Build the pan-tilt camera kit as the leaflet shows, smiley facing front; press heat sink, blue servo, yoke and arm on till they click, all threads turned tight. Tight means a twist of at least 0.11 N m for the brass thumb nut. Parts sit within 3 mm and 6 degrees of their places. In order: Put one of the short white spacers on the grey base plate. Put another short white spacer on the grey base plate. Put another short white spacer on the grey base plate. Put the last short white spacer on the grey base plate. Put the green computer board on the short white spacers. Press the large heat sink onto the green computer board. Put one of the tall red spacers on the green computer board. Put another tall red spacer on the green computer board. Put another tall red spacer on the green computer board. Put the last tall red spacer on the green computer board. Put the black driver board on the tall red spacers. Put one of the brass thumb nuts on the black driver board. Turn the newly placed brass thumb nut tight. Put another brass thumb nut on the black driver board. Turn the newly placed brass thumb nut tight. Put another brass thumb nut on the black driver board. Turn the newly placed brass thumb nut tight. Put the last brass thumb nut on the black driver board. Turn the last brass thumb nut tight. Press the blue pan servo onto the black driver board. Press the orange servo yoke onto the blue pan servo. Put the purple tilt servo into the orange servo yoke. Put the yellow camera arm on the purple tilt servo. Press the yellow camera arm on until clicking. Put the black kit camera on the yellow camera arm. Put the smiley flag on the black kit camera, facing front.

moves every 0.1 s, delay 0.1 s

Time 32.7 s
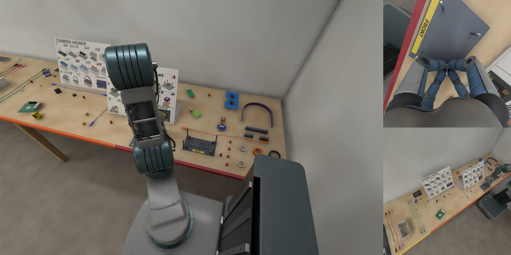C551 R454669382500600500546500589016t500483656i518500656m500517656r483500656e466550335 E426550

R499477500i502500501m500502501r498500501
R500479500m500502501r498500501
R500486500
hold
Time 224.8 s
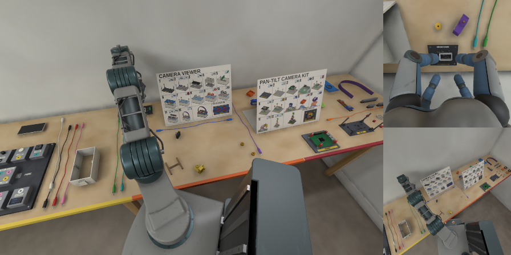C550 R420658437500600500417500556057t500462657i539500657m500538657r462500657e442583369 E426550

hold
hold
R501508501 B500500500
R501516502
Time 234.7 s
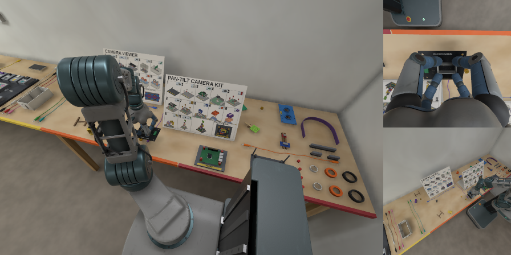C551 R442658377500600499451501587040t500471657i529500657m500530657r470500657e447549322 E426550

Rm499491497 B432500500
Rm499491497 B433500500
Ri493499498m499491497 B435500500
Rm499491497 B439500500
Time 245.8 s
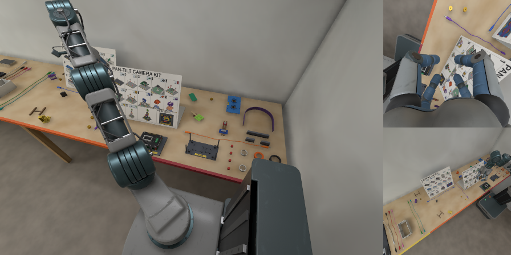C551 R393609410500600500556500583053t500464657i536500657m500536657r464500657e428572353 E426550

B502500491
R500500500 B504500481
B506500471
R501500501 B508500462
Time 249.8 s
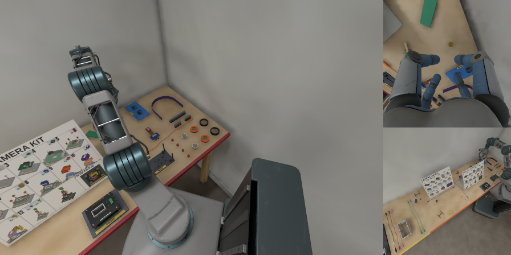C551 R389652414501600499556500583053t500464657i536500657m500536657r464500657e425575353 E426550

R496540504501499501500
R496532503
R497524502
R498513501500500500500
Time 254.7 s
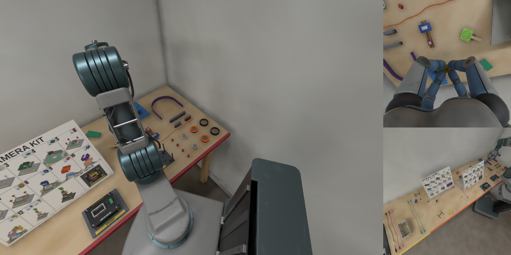C550 R419640396500600501403500525014t500483657i516500657m500516657r483500657e450552334 E426550

R529500485499471499500i493499496m499492496r508499496
R527500485500472499500i493499496m499492496r508499496
R525500488500475500500t500506497i493499496m499492496r508499496
R515500492499484500500i493499497m499492497r508499496
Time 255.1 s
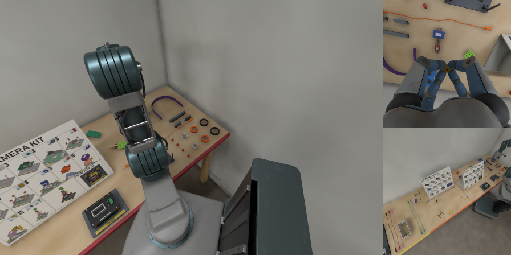C551 R431640389500600501401500483015t500483657i517500657m500516657r483500657e460549328 E426550

R505500497i493499497r508499496
Ri493499497m499492496r508499496
Ri492499497m499492496r508499496
Ri492499497m499492496r508499496
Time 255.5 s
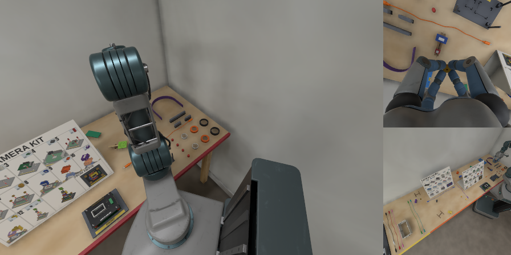C551 R435640387500600500405500469014t500483657i517500657m500517657r483500657e462549326 E426550

Ri492499496m499492496r508499496 B500500502
Ri493499496m499492496r508499496 B498500509
Ri493499496m499492496r508499496 B496500519
Ri493499497m499492496r508499496 B494500529
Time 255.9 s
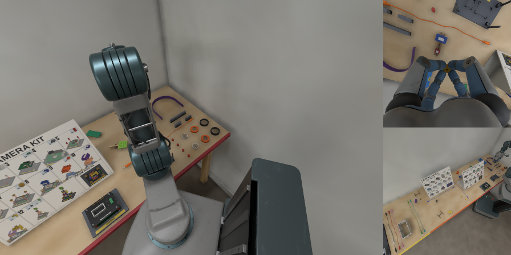C551 R435640387500600500405500470014t500483657i517500657m500517657r483500657e462549326 E426550

Ri493499497m499492496r508499496 B492500538
R499500499i493499497m499492496r508499496 B490500546
Ri493499497m499492496r508499496 B488499554
Ri493499496m499492496r508499496 B487499560
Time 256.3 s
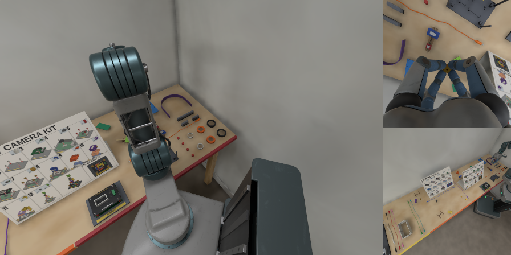C551 R435640387500600500405500470014t500483657i517500657m500517657r483500657e462549325 E426550

Ri493499496m499492496r508499496 B485499566
Ri493499497m499492496r508499496 B484499570
R500499500i493499497m499492496r508499496 B484499574
Ri493499497m499492496r508499496 B483499577
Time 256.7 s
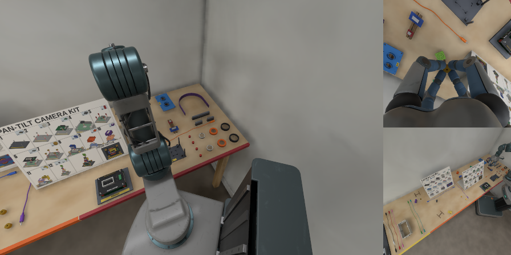C551 R435640387500600500405500470014t500483657i517500656m500517657r483500657e462549326 E426550

R499500500i493499497m499492496r508499496 B483499579
Ri493499497m499492496r508499496 B483499580
Ri493499497m499492496r508499496 B483499579
Ri493499497m499492496r508499496 B483499577
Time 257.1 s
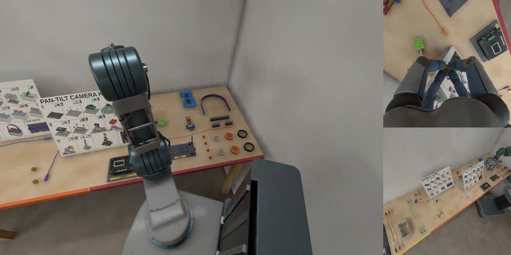C551 R434640387500600500405500470014t500483657i517500657m500517657r483500657e462549325 E426550

Ri493499497m499492496r507499496 B484499574
Ri493498497m499492496r507498496 B485499569
Ri493498497r508498496 B486499564
Ri493498497r508498497 B487499557
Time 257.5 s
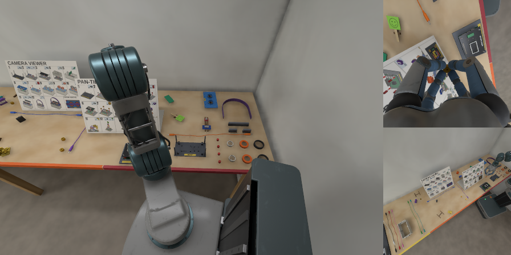C551 R434640387500600500405500470014t500483657i517500657m500517657r483500656e462549325 E426550

Ri493498497r508498497 B489499550
Ri493498497r508498497 B491499542
R501500501i493498497m499492496r508498496 B492499534
Ri493498497m499492496r508498496 B494500524
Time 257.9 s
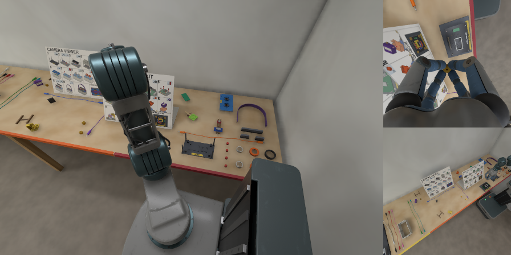C551 R434640387500600500405500470014t500483657i517500657m500517657r483500657e462549325 E426550

Ri493498497m499492496r508498496 B497500515
Ri493498497r508498496
R500500500i493498497r508498496
Ri493498497r508498496
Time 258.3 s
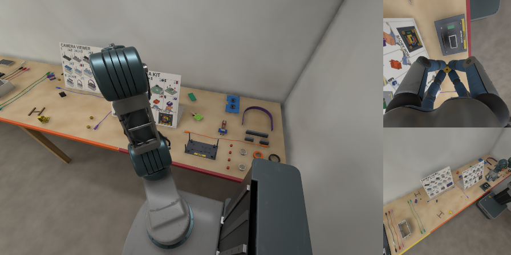C551 R435640387500600500405500470014t500483657i517500657m500517657r483500657e462549326 E426550

Ri493498497r507498497
Ri493498497r507498497
Ri493498497r507498497
Ri493498497r508498496
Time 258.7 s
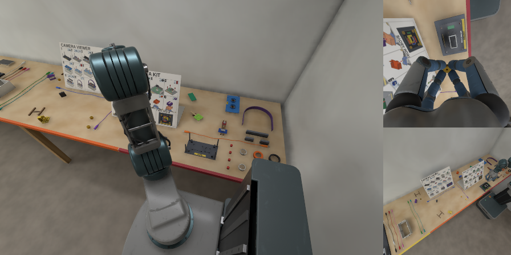C551 R435640387500600500405500470014t500483657i517500657m500517657r483500657e462549326 E426550

Ri493498497r508498496
Ri493498497r508498496
Ri493498497r508498496
Ri493498497r508498496
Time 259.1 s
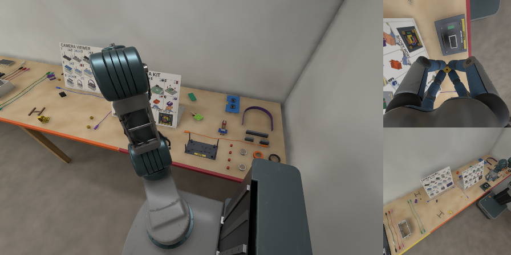C551 R435640387500600500405500470014t500483657i517500657m500517657r483500657e462549326 E426550

R500506500i493498497r508498497
R500516500i493498497r507498497
R500528500i493498497r507498497
R499537500i493498497r508498496
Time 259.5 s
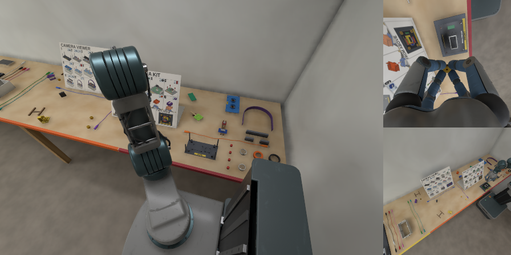C551 R435645387500600500405500470014t500483657i517500657m500517657r483500657e462549327 E426550

R499540500i493498497r508498496
R500538499i493498497r508498496
R500532499i493498497r508498496
R500526500i493498496r508498496
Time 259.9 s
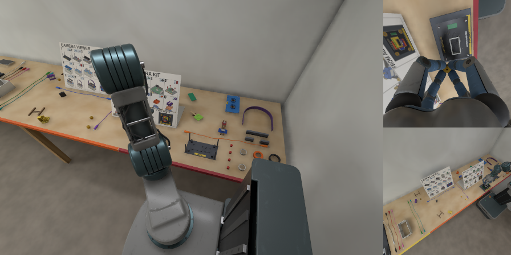C551 R435661387500600499405500470014t500483657i517500657m500517657r483500657e458551335 E426550

R500517500i493498496r508498496
R500507500i493498497r508498496
Ri493498497r508498496
Ri493498497r508498496
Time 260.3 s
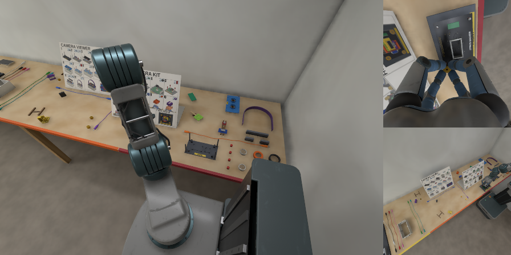C551 R435667387500600500405500470014t500483657i517500657m500517657r483500657e456553339 E426550

Ri493498497r508498496
R500500500i493498497r508498496
Ri493498497r508498496
Ri493498497r507498496
Ri493498497r507498496
Ri493498497r508498496
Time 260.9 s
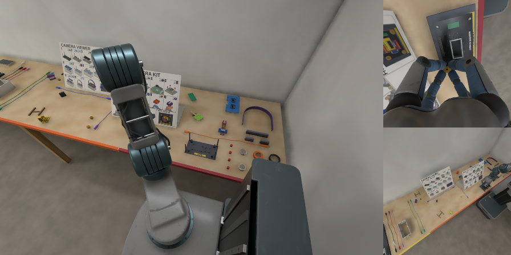C551 R435667387500600500405500470014t500483657i517500657m500517657r483500657e456553339 E426550

Ri493498497r508498497
Ri493498497r508498497
R500502501i493498497r508498497
R500504501i493498497r508498496
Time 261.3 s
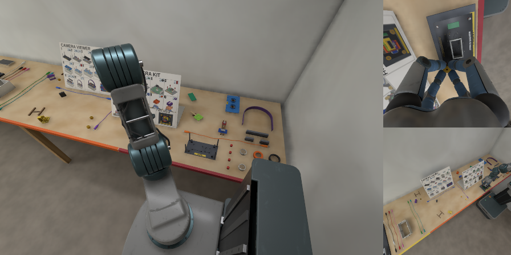C551 R435667387500600500405500470014t500483657i517500657m500517657r483500657e456553339 E426550

R500505502i493498497r508498496
R500505501i493498497r508498496
R500504501i493498497r508498496
R500504500i493498497r508498496
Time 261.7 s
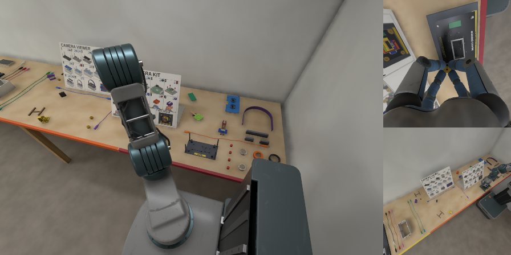C551 R435669388500600500405500470014t500483657i517500657m500517657r483500657e456553341 E426550

R500504500500499500500i493498497r508498497
R500504500i493498497r507498497
R500504500i493498497r507498497
R500504500i493498497r508498496
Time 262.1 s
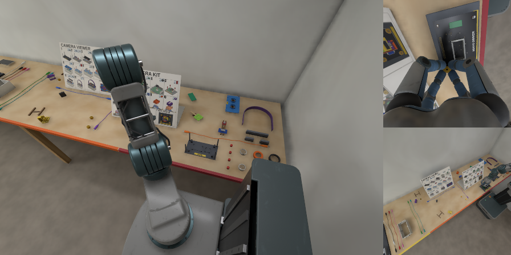C551 R435671388500600500405500469014t500483657i517500657m500517657r483500657e455554342 E426550

R500504500i493498497r508498496
R500503500i493498497r508498496
R500500500i493498497r507498497
Ri493498497r507498497
Ri493498497r507498497
